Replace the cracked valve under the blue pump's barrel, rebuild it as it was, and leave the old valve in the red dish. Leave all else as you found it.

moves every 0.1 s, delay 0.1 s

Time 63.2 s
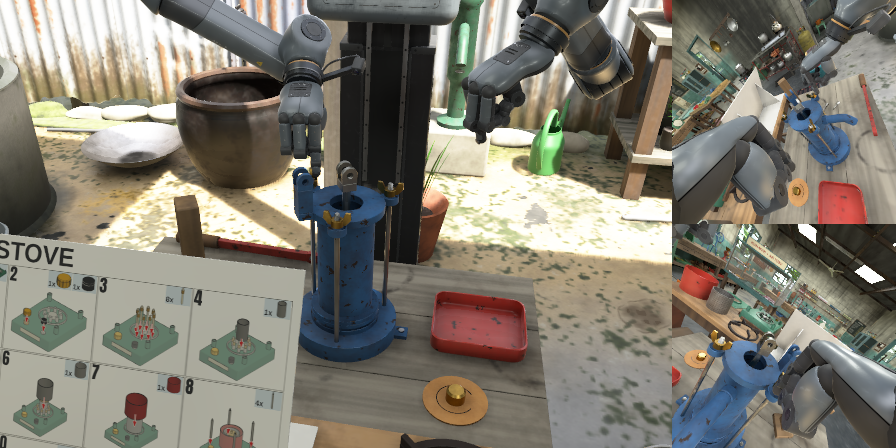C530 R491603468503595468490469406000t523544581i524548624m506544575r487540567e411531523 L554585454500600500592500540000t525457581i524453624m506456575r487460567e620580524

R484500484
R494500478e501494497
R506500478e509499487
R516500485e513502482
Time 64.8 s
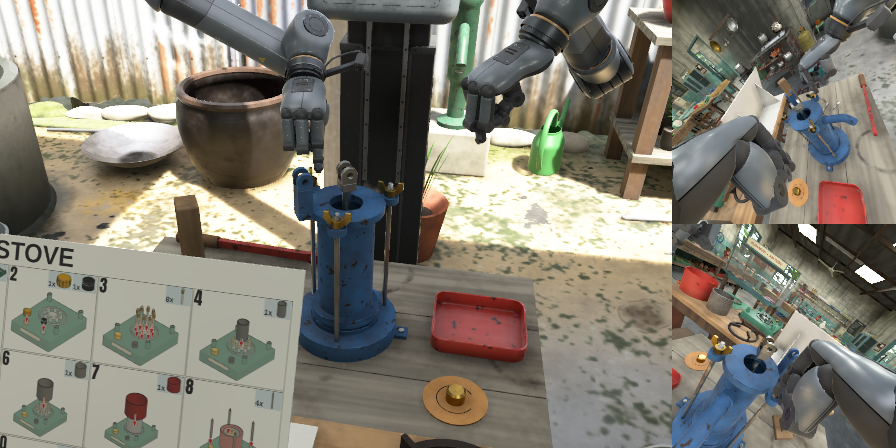C530 R493601468503595468489469406000t523544581i523547624m506544575r487540567e412530523 L554585454500600500592500540000t525457581i523453624m506456575r487460567e620580525

hold
R499487499 L490504501499500503500i500498501
R497476497501498500500 L479508501499500507500
R489479492502493501500 L470511502498500510500i500499500
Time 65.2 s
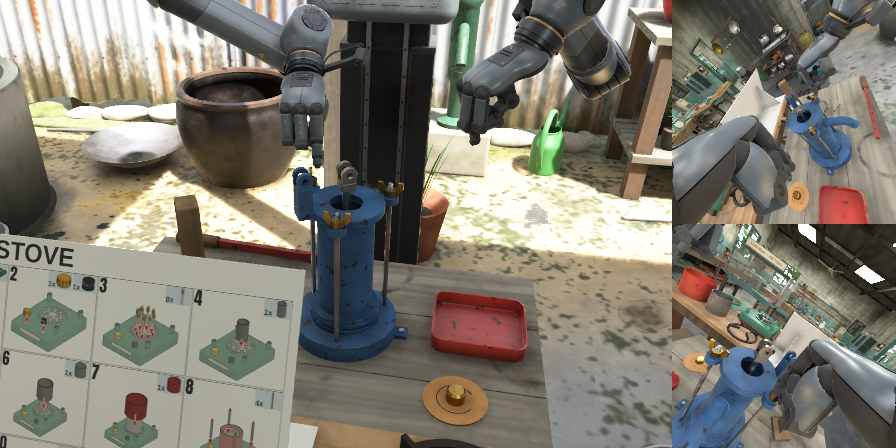C530 R493598467503595469490469405000t523544581i523547624m506544575r487540567e411529523 L551586454497600499592503540000t525457581i524453624m506456575r487460567e619581525

R482487486504489502500 L464514503497501511500
R477491481505486503500e486471524 L462515503497501511500
R474492479505484503500e490473524 L464515502498500511500
R474493482505483503500e492475523 L471513502498500510500i500498501
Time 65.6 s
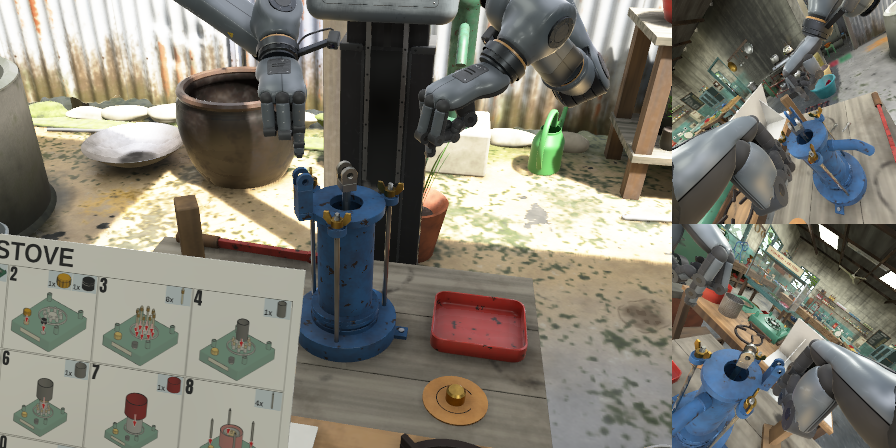C530 R485592461505597475508475403000t523544581i523547624m506544575r487540567e406518531 L535592455481598496590519539000t525457581i523453624m506456575r487460567e613586529

R475492487506483503500e495479520 L476509502498501508500
R477492494506483503500e496479519 L482507502499500506500i500499500
R478492500505483503500e498478517 L487505501499500505500
R479492507505483503500 L493503500
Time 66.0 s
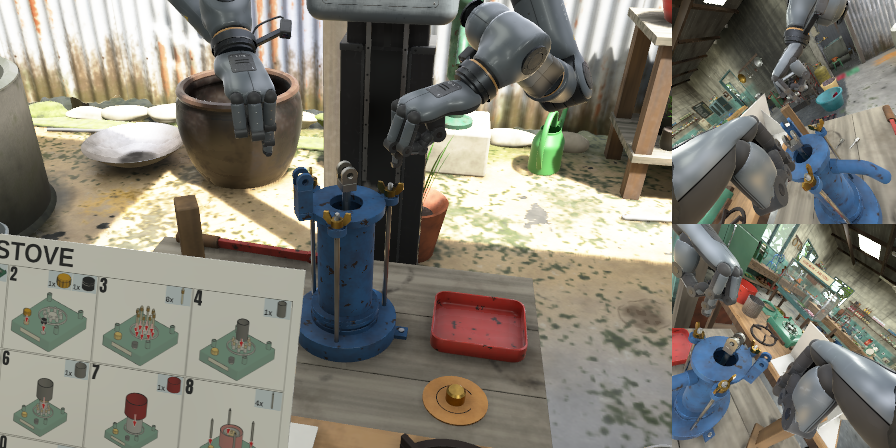C530 R474589457505599485533484407000t523544581i523547624m506544575r487540567e403508541 L525596456470595495587530538000t525457581i523453624m506456575r487460567e607591532

R481492513506483503500
R483492518505484503500e502478519
R484492520505485503500e501484520 Li500498501
R487495520505487503500e501489516
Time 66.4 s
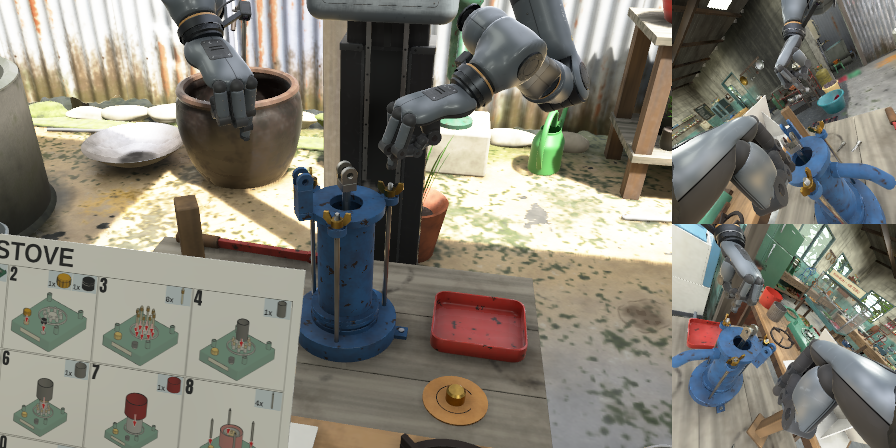C530 R465586463504600493555493417000t523544581i523547624m506544575r487540567e403498549 L523596455469595494587531538000t525457581i523453624m506456575r487460567e606591533

R490496517504489503500e500493512 Li500499500
R492497513503491503500e499498509
R495498509503493502500e499500506
R498499505
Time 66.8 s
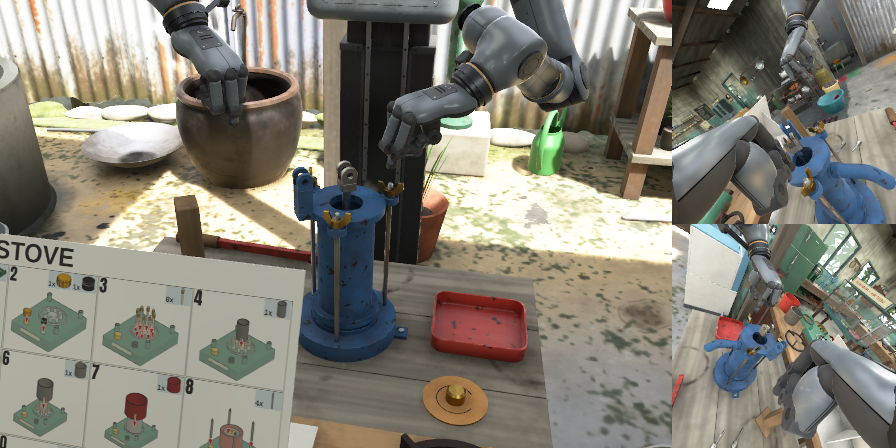C530 R461584470501600498567498426000t523544581i523547624m506544575r487540567e403495555 L523596455469595494587531538000t525457581i523453624m506456575r487460567e606591533

hold
Li500498501
hold
Li500499500
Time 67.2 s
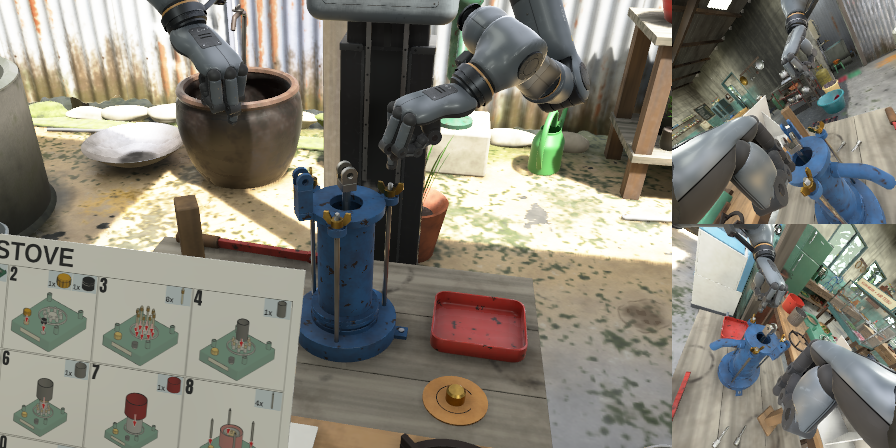C530 R461584471500600500569500427000t523544581i523547624m506544575r487540567e403495556 L524596455469595494587531538000t525457581i524453624m506456575r487460567e606591533

hold
L501502500
L507510496
L512518492i500498501
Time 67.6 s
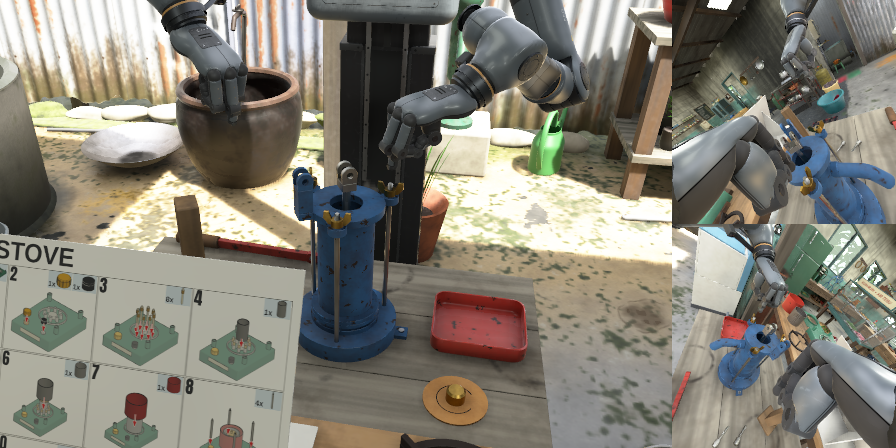C530 R461584471500600500569500427000t523544581i523547624m506544575r487540567e403495556 L524597455469595494587531538000t525457581i523453624m506456575r487460567e607591533

L510522493
L505522497i500499500
L502514503
L501504507
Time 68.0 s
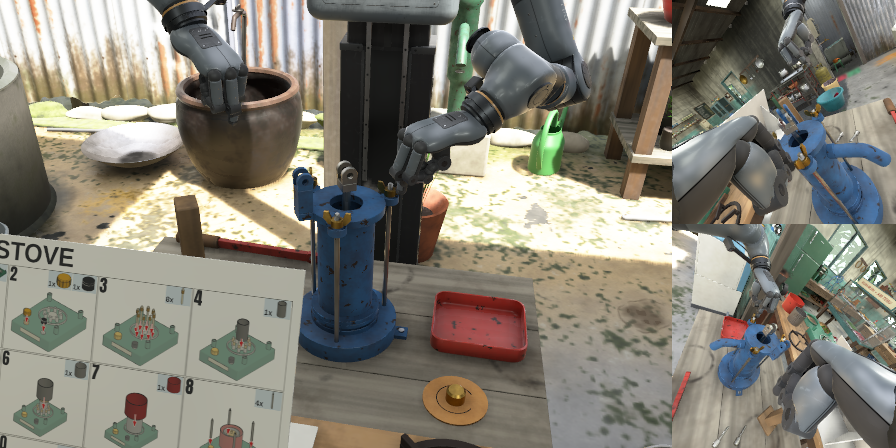C530 R461584471500600500569500427000t523544581i523547624m506544575r487540567e403495556 L528606453469595494587531538000t525457581i523453624m506456575r487460567e608591536

L501500509
L501500510
L501500513i500501500e500502509
L500500515i500503499e499502510
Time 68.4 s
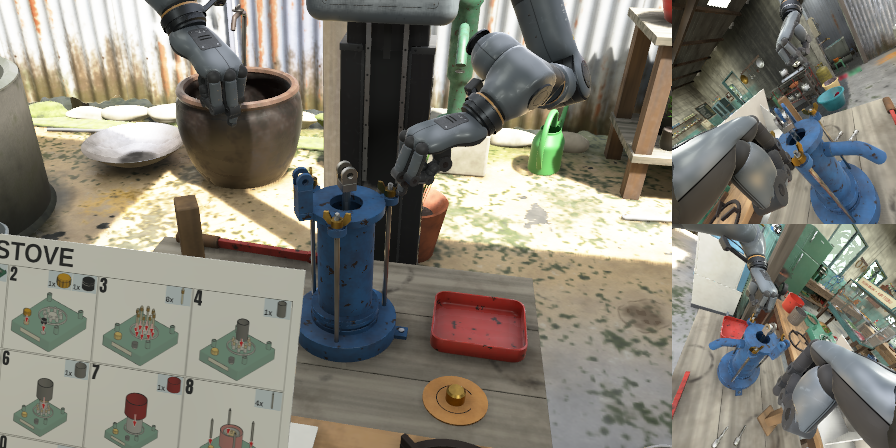C530 R461584470500600500569500427000t523544581i523547624m506544575r487540567e403495556 L528606454469595493587531539000t525457581i524450625m506456575r487460567e609591538

L499500516t499499500
L498500517i500506498
L498500514i500505498
L498499508i500503499
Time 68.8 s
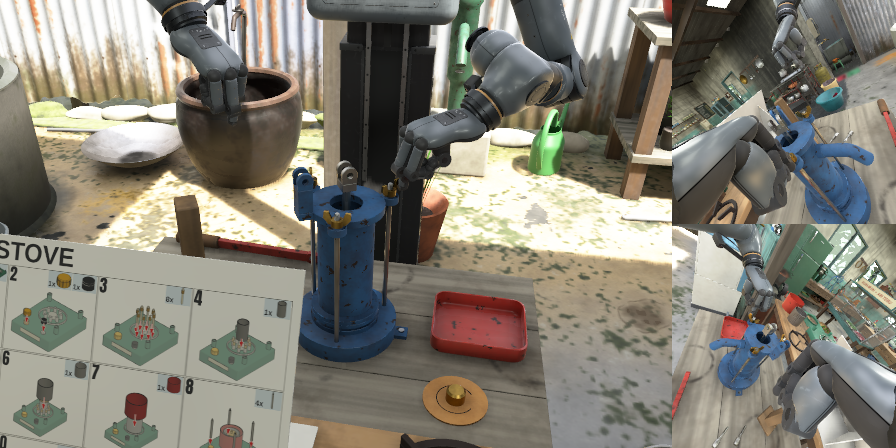C530 R461584471500600500569500427000t523544581i523547624m506544575r487540567e403495556 L529606459469595494587531538000t524456581i523453624m506456575r487460567e609592542

hold
Li500499500
Li500499500
R500500501 L500500500
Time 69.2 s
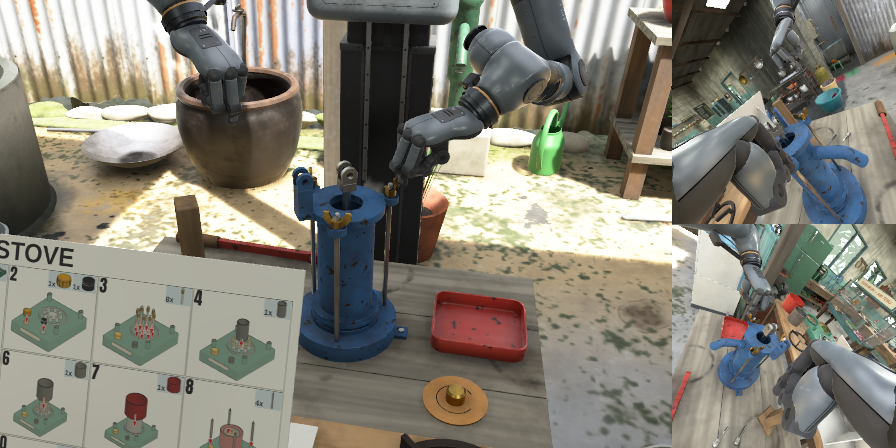C530 R461584471500600500569500427000t523544581i523547624m506544575r487540567e403495556 L528606461469595494587531538000t524457581i523454623m506456575r487460567e609592543

Li500498501
hold
L499500500
L493500503
L486499505
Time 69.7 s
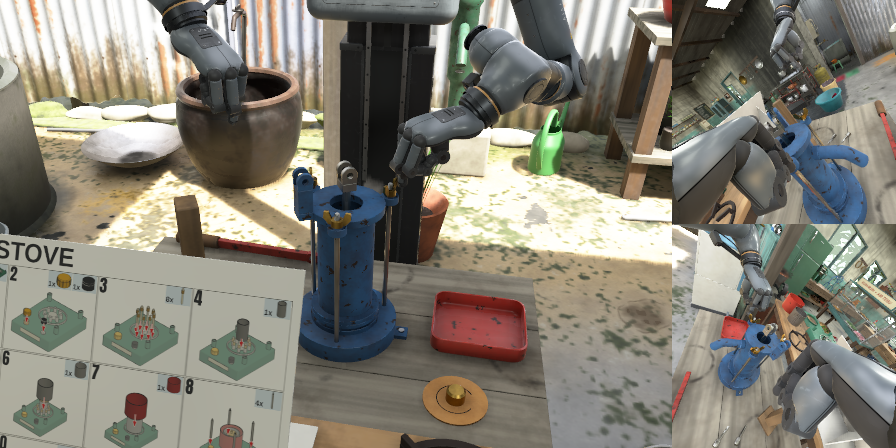C530 R461584471500600500569500427000t523544581i523547624m506544575r487540567e403495556 L528606461469595494587531538000t524457581i523454623m506456575r487460567e609592543

L480499500
L478499493
L484499485i500497501
L493499480
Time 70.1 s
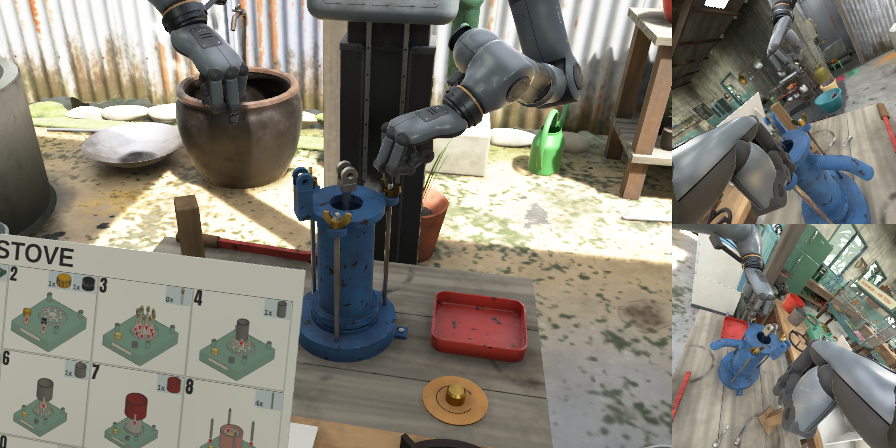C530 R461584471500600500569500427000t523544581i523547624m506544575r487540567e403495556 L521606460469595494587531538000t524457581i523455623m506456575r487460567e606593540

L505500479i500497501
L515500483
L521500493
L523500503i500501500
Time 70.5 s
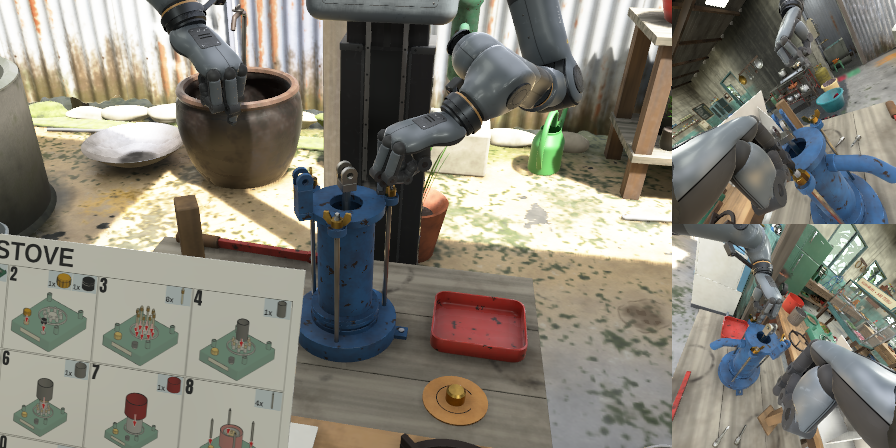C530 R460584471500600500568500427000t523544581i523547624m506544575r487540567e403495556 L521606453469595494587531538000t524456581i524451625m506456575r487460567e605592534

L519500513e509500517
L511500520
L498500522i499506498
L487500521i500505498
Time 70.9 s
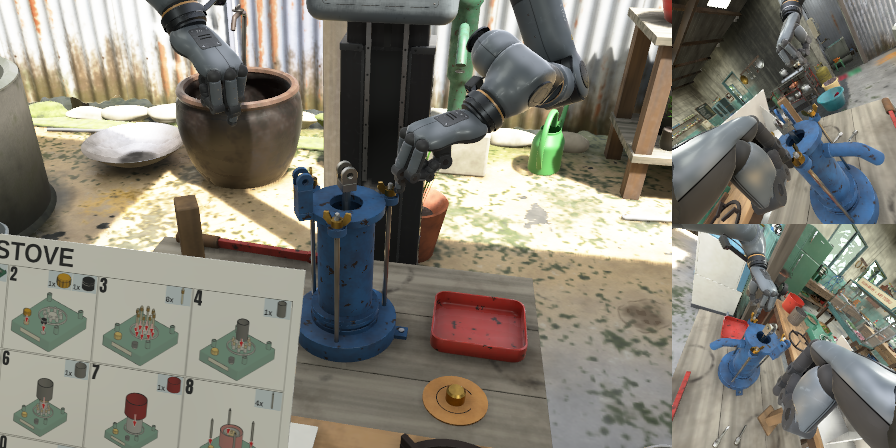C530 R461584470500600500569500427000t523544581i523547624m506544575r487540567e403495556 L529606456469595493587531538000t524456581i524449625m506456575r487460567e609592540

L480500511
L478500500i500502499
L482500488
L489500481
